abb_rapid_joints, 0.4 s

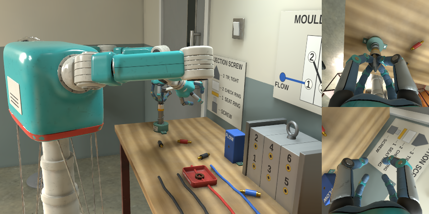R joints 81 68 -83 128 31 -65 112, 528 -207 201, 81 13 -58, 59 -29 76, 48, tips 0 -31 123, 30 0 123, 0 31 123, -31 0 123. L joints 86 18 -66 69 -97 94 20, 500 7 152, 0 -1 -100, 68 -73 1, 14, tips 0 14 120, 14 0 120, 0 -14 120, -14 0 120. Torso joints 451. Base. Camera -332 -1177 520, 55 79 -27, 82 -57 0
T_ROB_R: MoveAbsJ [80.8,67.6,-83.3,128.2,30.5,-64.6,111.5], vmax, fine, tool0;
T_ROB_R: g_MoveTo 48.3;
T_ROB_R: Set_thumb [0.0,-30.6,123.1];
T_ROB_R: Set_index [30.4,0.0,123.0];
T_ROB_R: Set_middle [0.0,31.1,122.7];
T_ROB_R: Set_ring [-30.8,0.0,123.1];
T_ROB_L: MoveAbsJ [86.0,18.3,-65.5,69.5,-96.9,94.5,19.7], vmax, fine, tool0;
T_ROB_L: g_MoveTo 14.3;
T_ROB_L: Set_thumb [0.0,13.8,120.3];
T_ROB_L: Set_index [13.6,0.0,120.0];
T_ROB_L: Set_middle [0.0,-13.9,120.4];
T_ROB_L: Set_ring [-14.0,0.0,120.5];
Set_torso [451.4];
Set_base [0.0,0.0,0.0];

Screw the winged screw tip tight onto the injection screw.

T_ROB_R: MoveAbsJ [80.9,67.7,-83.3,128.2,30.7,-64.6,111.5], vmax, fine, tool0;
T_ROB_R: g_MoveTo 48.5;
T_ROB_R: Set_thumb [0.0,-31.1,123.1];
T_ROB_R: Set_index [30.5,0.0,122.9];
T_ROB_R: Set_middle [0.0,31.2,122.6];
T_ROB_R: Set_ring [-30.3,0.0,123.1];
T_ROB_L: MoveAbsJ [86.8,18.7,-66.4,69.4,-95.7,94.1,-31.9], vmax, fine, tool0;
T_ROB_L: g_MoveTo 0.4;
T_ROB_L: Set_thumb [0.0,-5.1,107.4];
T_ROB_L: Set_index [-12.1,1.0,100.4];
T_ROB_L: Set_middle [-1.0,12.7,99.8];
T_ROB_L: Set_ring [13.8,1.0,98.7];
Set_torso [450.5];
